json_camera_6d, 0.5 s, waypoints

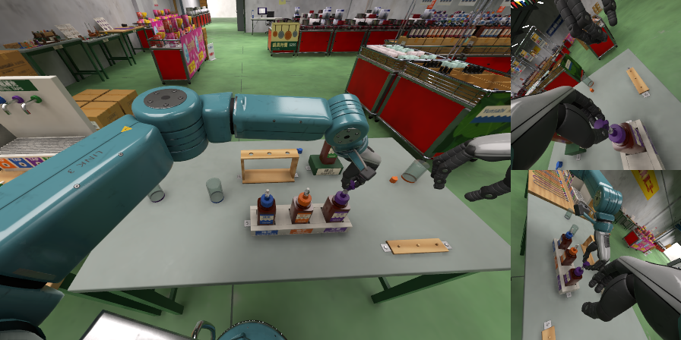R 380 33 320, 0 71 70, -68 -52 52, 30, tips 15 24 124, 24 69 126, 6 69 126. L 254 34 452, 0 70 71, -92 27 -27, 13, tips 15 -31 124, 24 -58 126, 6 -59 125. Base. Head 12 45. Camera 1341, 0 -71 -70
{"right": {"position": [0.380, 0.033, 0.320], "rotation": [-0.735, 0.474, -0.486, -0.679, -0.517, 0.522], "gripper": 0.030, "thumb": [0.015, 0.024, 0.124], "index": [0.024, 0.069, 0.126], "middle": [0.006, 0.069, 0.126]}, "left": {"position": [0.254, 0.034, 0.452], "rotation": [0.383, 0.656, -0.651, -0.924, 0.273, -0.269], "gripper": 0.013, "thumb": [0.015, -0.031, 0.124], "index": [0.024, -0.058, 0.126], "middle": [0.006, -0.059, 0.125]}, "base": [0.000, 0.000, 0.000], "head": [0.210, 0.778]}

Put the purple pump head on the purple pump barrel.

{"right": {"position": [0.380, 0.033, 0.320], "rotation": [-0.734, 0.474, -0.486, -0.679, -0.517, 0.522], "gripper": 0.030, "thumb": [0.015, 0.024, 0.124], "index": [0.024, 0.069, 0.126], "middle": [0.006, 0.069, 0.126]}, "left": {"position": [0.253, 0.040, 0.458], "rotation": [0.383, 0.656, -0.651, -0.924, 0.272, -0.270], "gripper": 0.000, "thumb": [0.019, -0.052, 0.116], "index": [0.021, -0.045, 0.120], "middle": [0.006, -0.051, 0.122]}, "base": [0.000, 0.000, 0.000], "head": [0.210, 0.778]}
